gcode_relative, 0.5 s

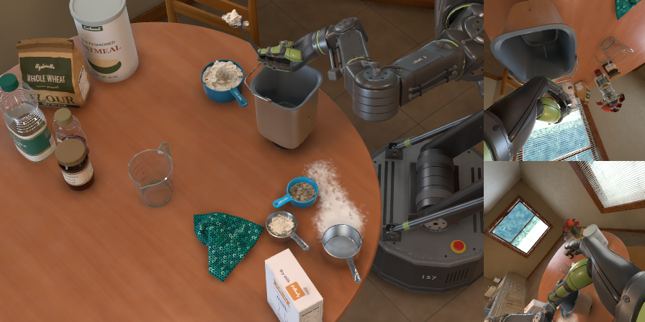R 410 -120 578, 14 97 -18, 99 -15 -7, 96, tips 15 -12 123, 21 106 124, 4 106 125, -13 107 122, -28 104 102. L 513 184 311, 99 2 13, -13 16 98, 0, tips 15 -40 123, 24 -52 124, 5 -53 123, -10 -43 56, -22 -42 50. Camera 306 1523 1734, 12 -58 -81, -99 -13 -6

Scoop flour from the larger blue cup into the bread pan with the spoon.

T1 G91 G1 X0.0 Y1.1 Z0.1
T2 G91 G1 X-17.7 Y58.8 Z-2.7 A-0.1 B0.3 C-16.7 S0.0
